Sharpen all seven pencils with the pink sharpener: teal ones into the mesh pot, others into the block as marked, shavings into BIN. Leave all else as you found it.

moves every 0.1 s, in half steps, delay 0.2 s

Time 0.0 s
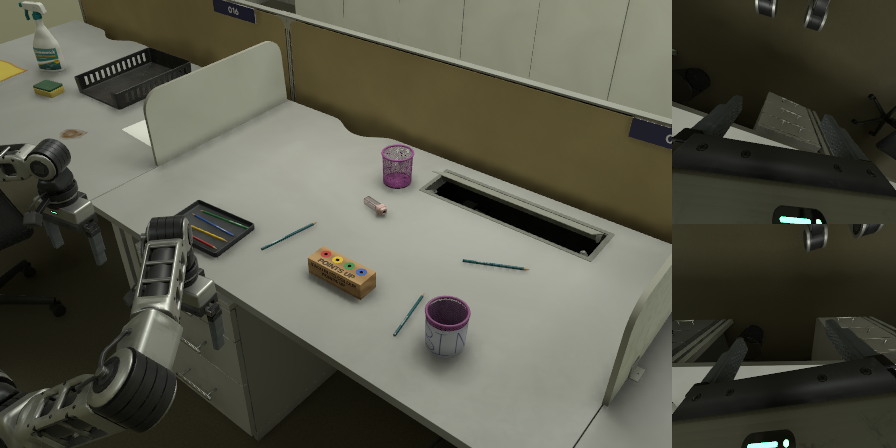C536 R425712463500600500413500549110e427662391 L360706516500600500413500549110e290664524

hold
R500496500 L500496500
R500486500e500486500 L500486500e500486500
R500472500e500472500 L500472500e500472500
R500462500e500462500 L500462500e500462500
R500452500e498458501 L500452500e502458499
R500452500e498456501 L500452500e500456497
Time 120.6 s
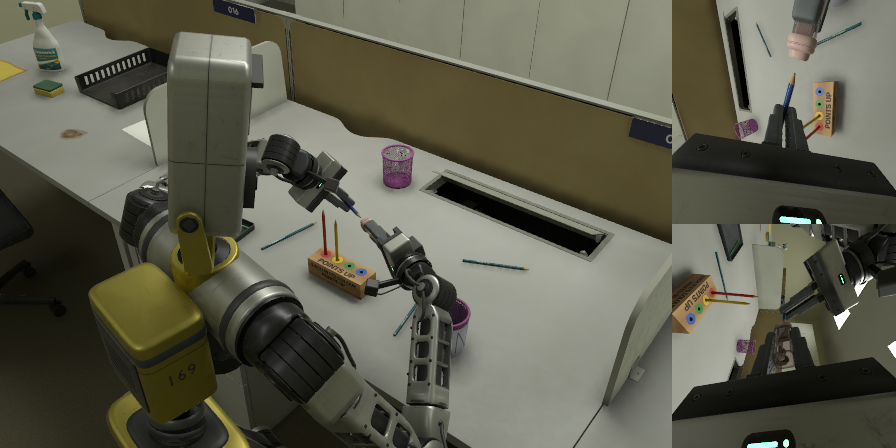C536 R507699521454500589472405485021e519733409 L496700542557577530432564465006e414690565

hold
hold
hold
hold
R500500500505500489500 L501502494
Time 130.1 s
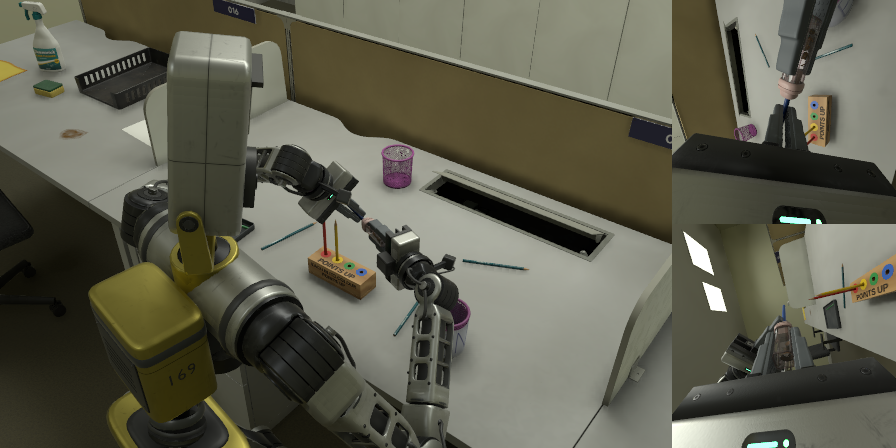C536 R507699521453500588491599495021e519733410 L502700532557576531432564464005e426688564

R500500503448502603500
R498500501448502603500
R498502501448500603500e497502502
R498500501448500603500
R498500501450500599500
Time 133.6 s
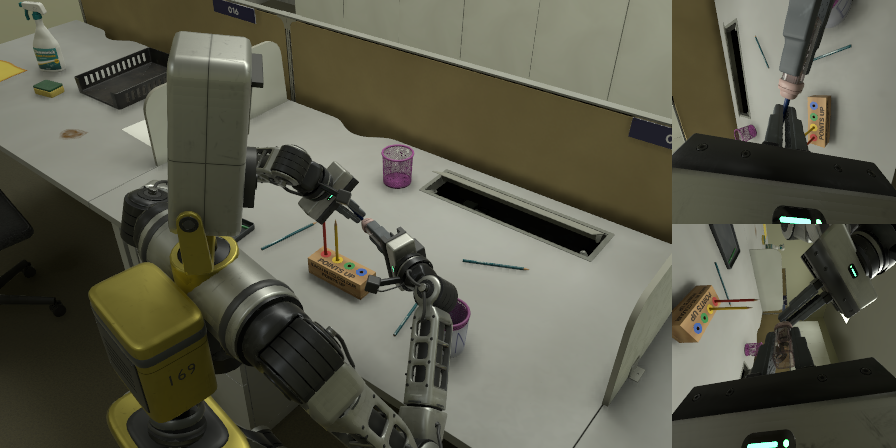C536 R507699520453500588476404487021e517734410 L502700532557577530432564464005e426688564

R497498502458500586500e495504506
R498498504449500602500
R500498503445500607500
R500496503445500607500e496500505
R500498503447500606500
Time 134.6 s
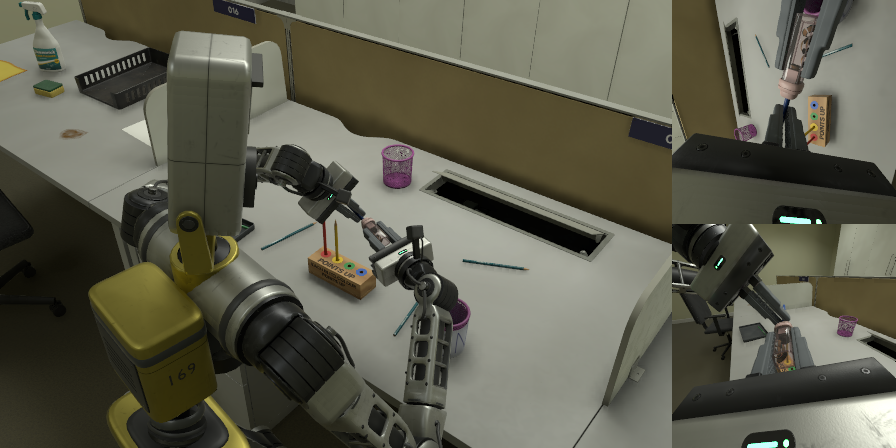C536 R507699520453500588588492547021e517734411 L502700532557577530432564464005e426688564

R501498504445502607500
R500500503445500607500e493504507
R500500503445500607500
R500500503445502607500
R500500503447502606500
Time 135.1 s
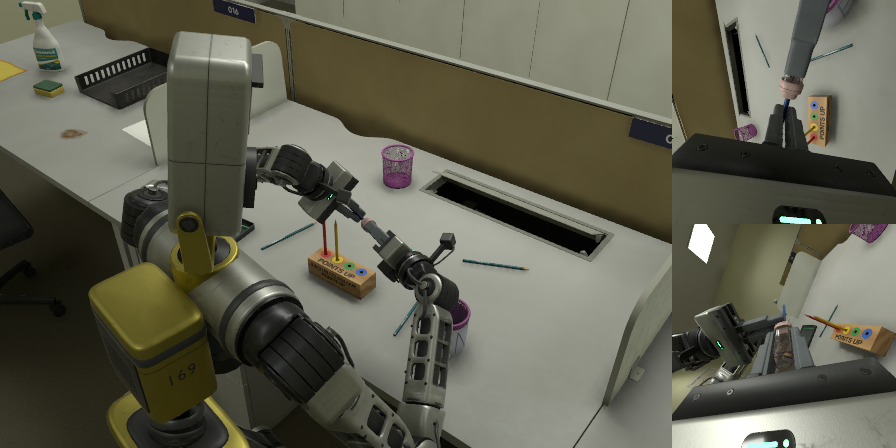C536 R507699521453500588545586524021e517734411 L502700532557576530432564464005e426688564

R500500503447500606500
R500502503445500607500e495502506
R500502503445500607500
R500500503445500607500
R500500503444500605500e493502505
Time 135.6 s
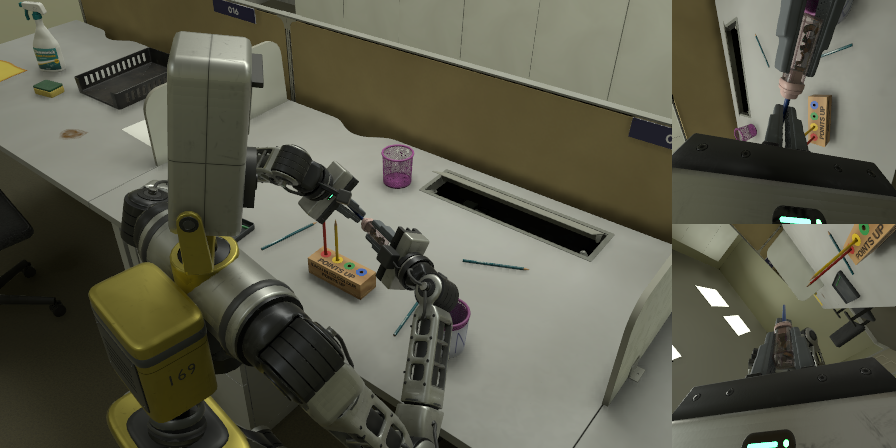C536 R507700521453500588451583474021e516735412 L502700532557577531432564464005e426688564

R498500501444500605500
R497500502446502604500
R497500502450502596500
R498500501458500583500
R498500501476500549500
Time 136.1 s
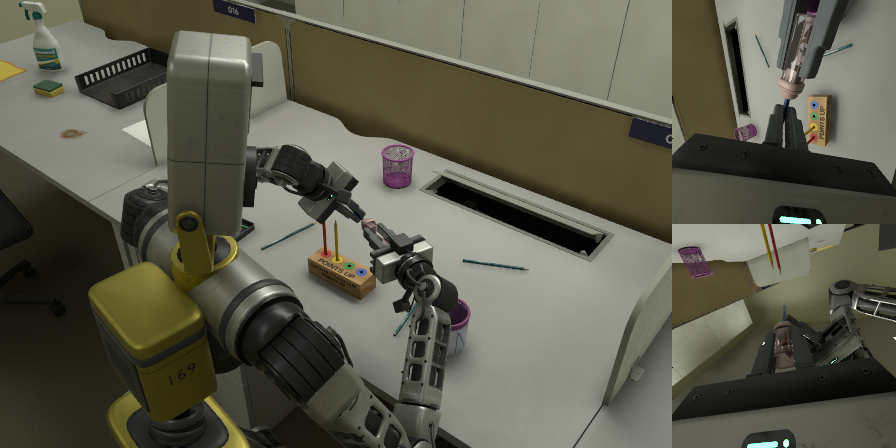C536 R507700521454500589412489454021e515735412 L502700532557577530432564464005e426688564

R500500503491500519500
hold
hold
R502500499516500467500 L501500494
R502500496535500431500e500502497 Le500490503
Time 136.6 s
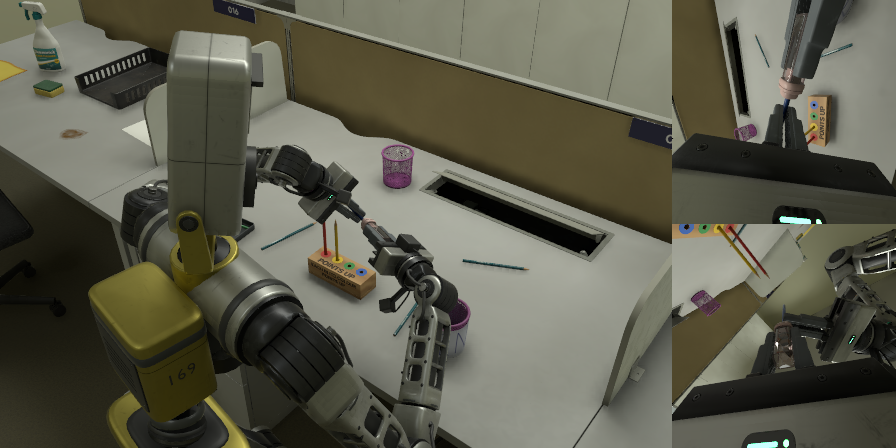C536 R507700520453500588420457458021e514735412 L502700532557577531432564464005e426688564

R504500495546500412500 L501500494
R505500497550502401500
R505500497554502396500
R504498499554500396500e500500500
R503498500552500397500
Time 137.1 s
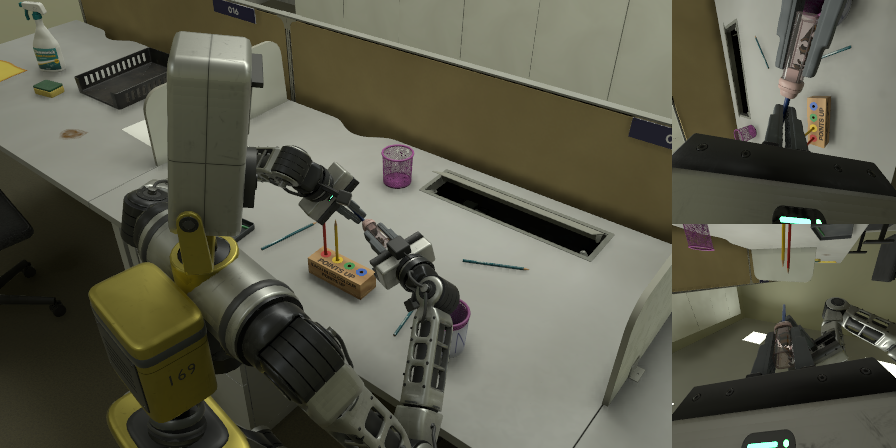C536 R508700519453500588418536457021e515735411 L502700531557577530432564464005e426687564

R501498502554502396500
R501498502554502396500
R501498502554500396500
R503498500554500396500e500500503
R502498499554502396500
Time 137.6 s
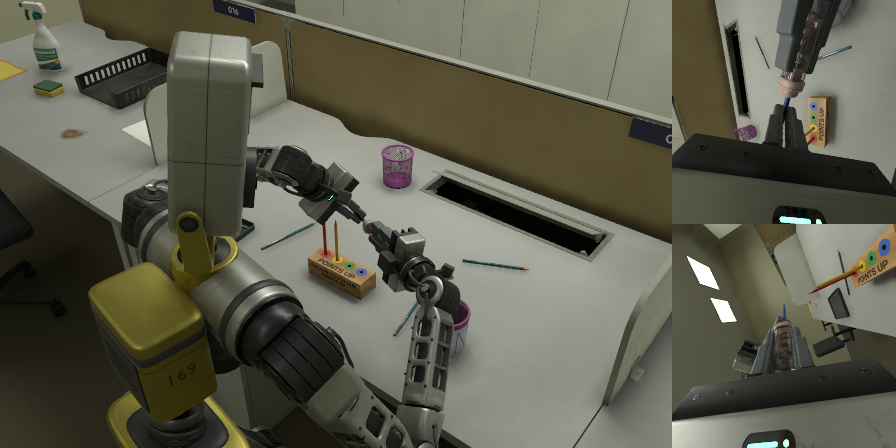C536 R508699519453500588493600496021e516735411 L502700532557576530433564464005e426687564

R500498500554502396500
R500498500554500396500
R500498500554500396500
R500498500555500398500e494502502
R500498500555500398500
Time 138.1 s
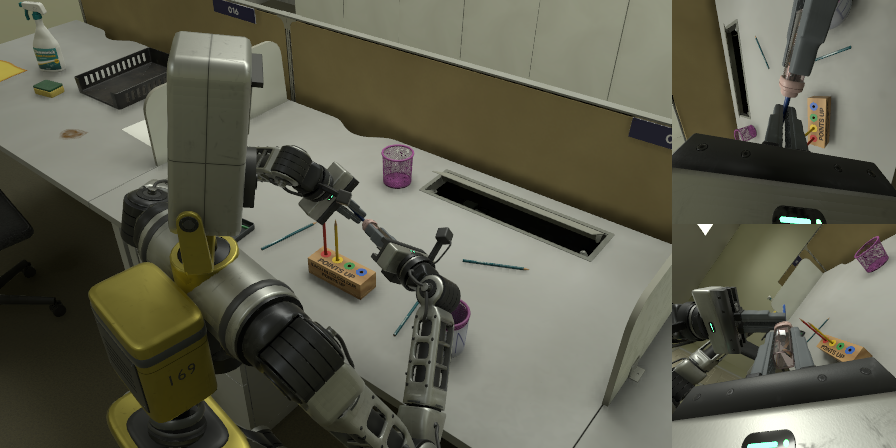C536 R508699519453501588576551540021e517734410 L502700531557576530433565464005e426687564

R498500501554502396500
R500500500554502396500
R500500500554500396500
R500500500554500396500e498502504
R498500501554500396500
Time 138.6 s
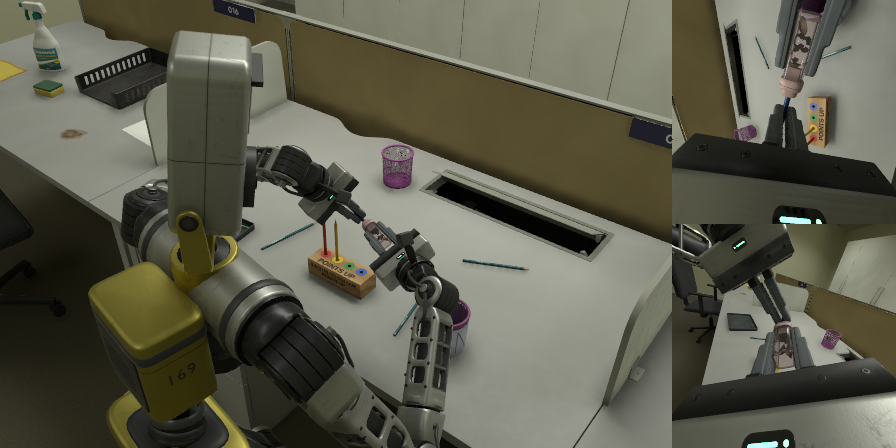C536 R508699519454500589574445539021e516734410 L502700531557576530432564464005e426687564

R498500504554500396500
R497500507554500399500
R496500508548500408500
R496500508539500426500
R496500505514500475500
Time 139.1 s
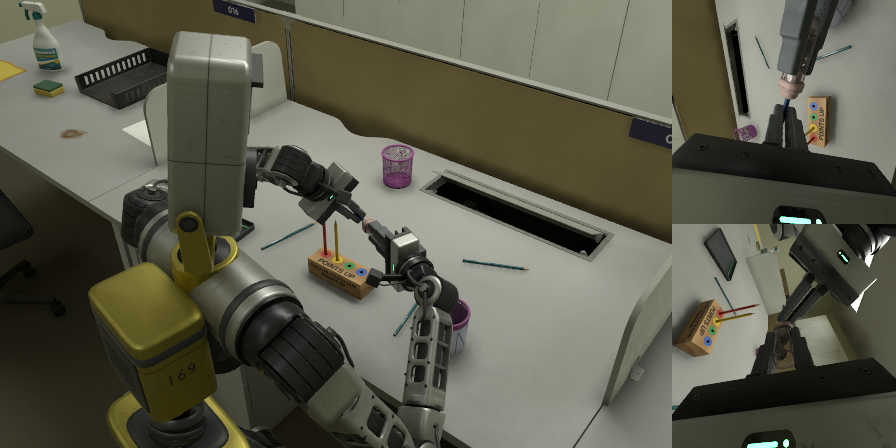C536 R507699520453500588490401495021e517734410 L502700532557577530432564464005e426687564

R496500505485500528500e493504507
R498498504465500569500
R498498504454500591500
R498498504448502600500
R498498504448502603500e495504506
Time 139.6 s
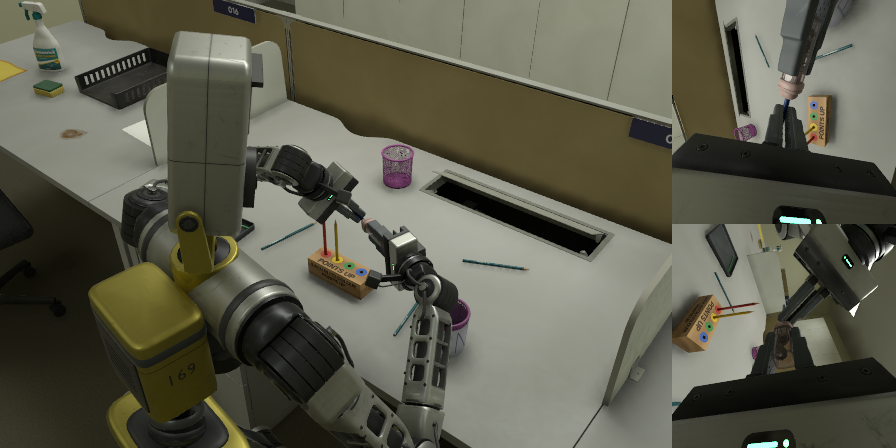C536 R507699520453500588502400501021e516734411 L502700532557577531432564464005e426687564

R498498504448500603500
R498498504449500604500
R499498506449502604500
R499498506448502603500e493502507
R501498504448500603500
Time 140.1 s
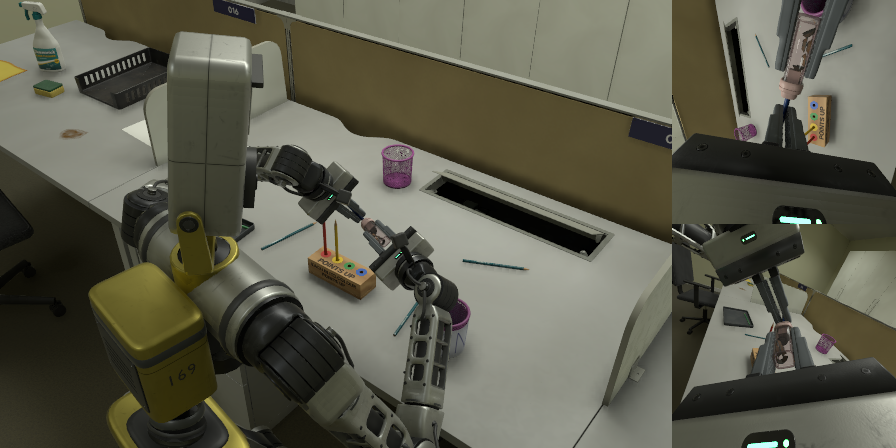C536 R507699520453500588579454542021e516735411 L502700532557577531432564464005e426687564

R501498504448500603500
R501500504448502603500
R499500506448502603500e490506507
R499500506448502603500
R501500504448502603500
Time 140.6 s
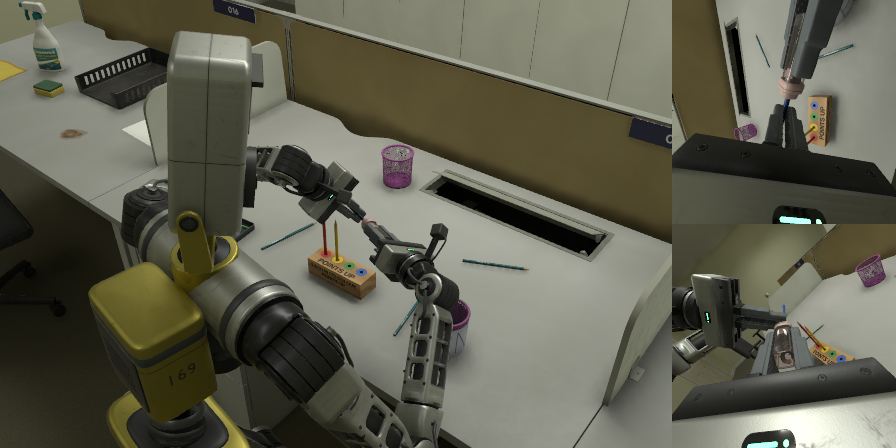C536 R508699520453501588573556539021e516735412 L502700532557576531433564464005e426687564

R501500504448502603500
R501500504448502603500e489506508
R498502504448502603500
R498502504448502603500
R498500504448502603500
